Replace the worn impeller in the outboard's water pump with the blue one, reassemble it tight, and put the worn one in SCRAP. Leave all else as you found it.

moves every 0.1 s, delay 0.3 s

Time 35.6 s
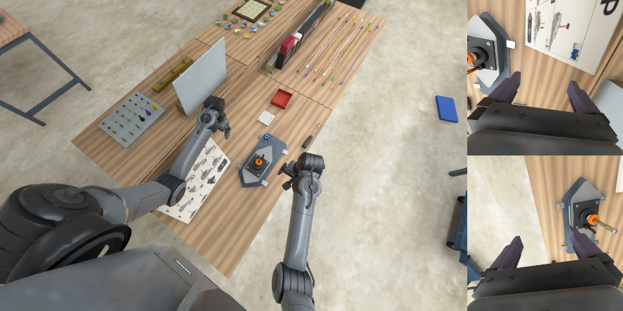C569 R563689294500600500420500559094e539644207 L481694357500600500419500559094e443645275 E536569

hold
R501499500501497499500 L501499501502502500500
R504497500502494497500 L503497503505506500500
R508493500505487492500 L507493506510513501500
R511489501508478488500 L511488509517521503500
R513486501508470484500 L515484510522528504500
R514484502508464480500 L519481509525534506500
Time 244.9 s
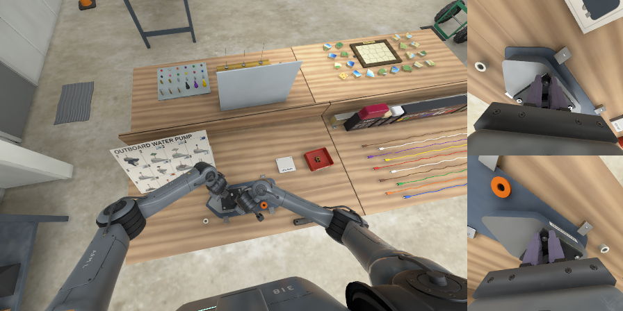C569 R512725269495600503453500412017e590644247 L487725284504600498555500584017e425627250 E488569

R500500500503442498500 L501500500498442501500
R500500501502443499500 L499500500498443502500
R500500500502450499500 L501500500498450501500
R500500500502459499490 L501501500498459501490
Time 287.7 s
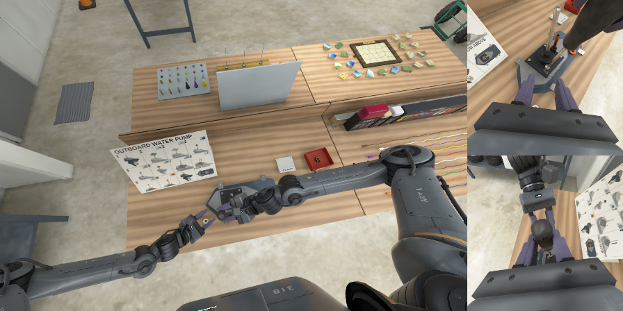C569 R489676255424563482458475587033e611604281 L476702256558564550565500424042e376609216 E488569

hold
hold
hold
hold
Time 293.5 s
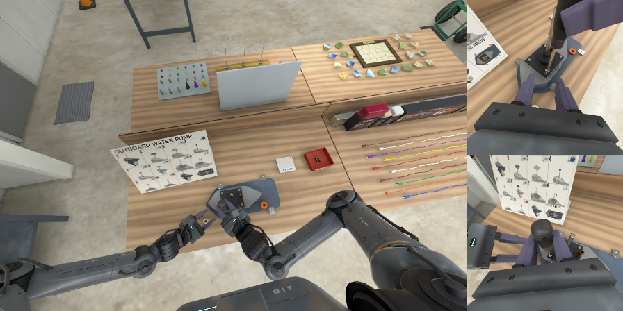C569 R489680266448559561575498566033e590638258 L476702256558564550565500424042e376609216 E488569

R505481501502496501500e509491508
R516484502500494500500
R531490505500491500500
R543494507500487500500
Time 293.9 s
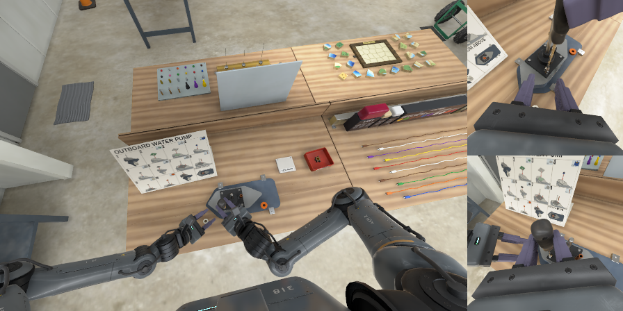C569 R490677267444558559571497570033e594635260 L476701256558564550565500424042e376609216 E488569

R548497506500485500500
R550497506500485500500e569431490
R550498504499485499500e563435473
R548502502498486497500e550442469
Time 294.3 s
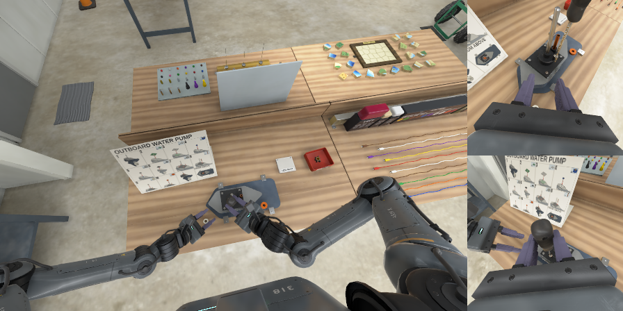C569 R501672268437558551561497579033e612620266 L476702256558564550565500424042e376609216 E488569

R544507500497487495500e535455468 L499501500
R541518495495488488500e522469476 L495510497
R540530490493490481500 L491520494
R539536487492491477500 L486531491
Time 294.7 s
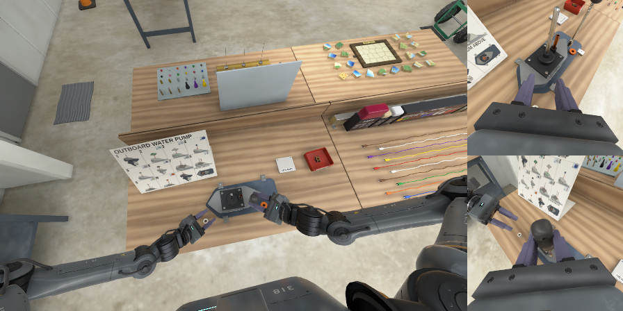C569 R522671270428560536543497590033e638593258 L476701256558564550565500424042e376609216 E488569

R539538486493491474500 L482538490
R539539486494491473500 L481541488
R539539486494491473500 L481540488
R540538486495491472500 L484533490
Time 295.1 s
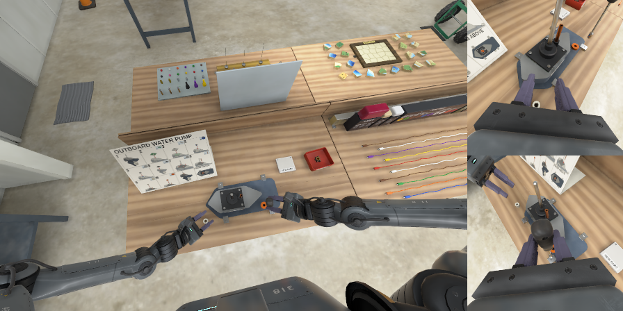C569 R540682266441579518527498596033e644584252 L472709254558564550565500424042e378612214 E488569

R541537486497490472500e473519532 L489524493499501500500
R541536487498490472500 L494513497
R540536488499491472500
R540535488500491472500
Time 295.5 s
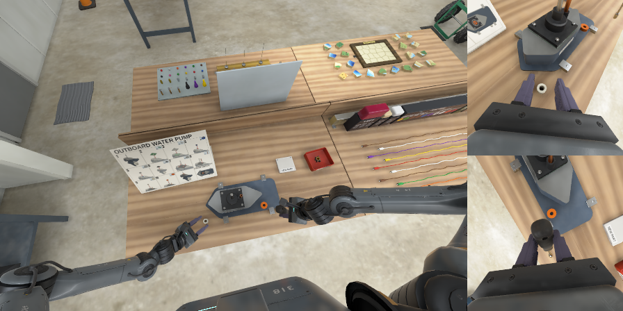C569 R557699260475597504513499599033e638588260 L464726249559564550564500424042e382619212 E488569

R540534489501491472500
R539533489501491472500
R536532490502491474500
R526531493503493480500
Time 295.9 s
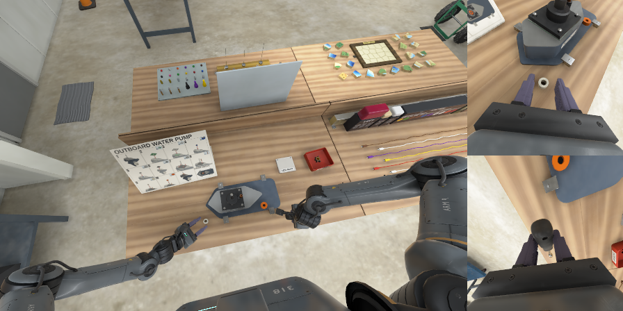C569 R575715254516599501498499600033e623600273 L463730248559564549564499423042e383620212 E488569

R515530495502496487500
R506525498501498493500
R501518499
R500512500
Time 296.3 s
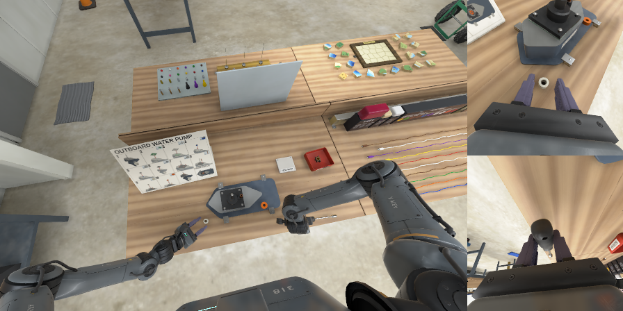C569 R591729250550586507486500599033e603619275 L463730248559565549564500423042e383620212 E488569

R500508500500499500519
R500505500
hold
hold
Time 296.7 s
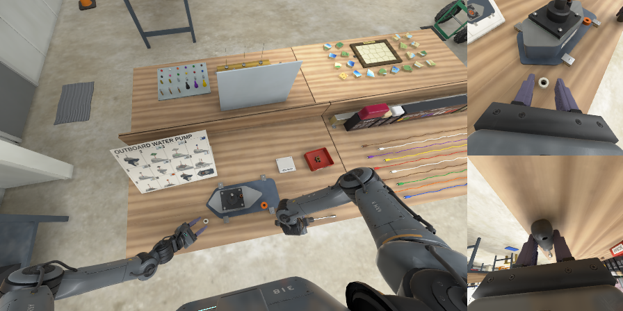C569 R592738249555583509485500599033e597625272 L463730248559564549564500423042e383620212 E488569

hold
R500500500
hold
hold
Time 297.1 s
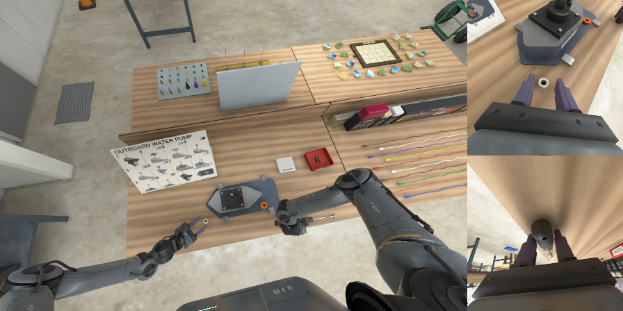C569 R592739249555583509484500599044e596626272 L463730248559564549564500423042e383620212 E488569

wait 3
R500499499
hold
R500500500
hold
R500499500 L500501500
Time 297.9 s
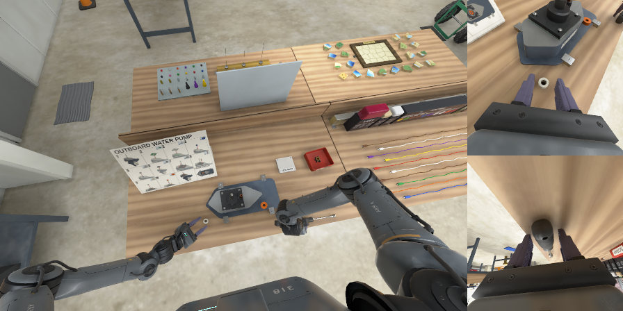C569 R592739249555583509484500599052e596626272 L463730248559564549564500423042e383620212 E488569

R500490500500500501500 L504508503
R500482500499500503500 L507514506
R502483501498500507500 L509515506
R501488499497500512500e542473499 L507512505
R499490498497501518500e559462489 L506511504
R499489498496501523500e566453480 L505509503
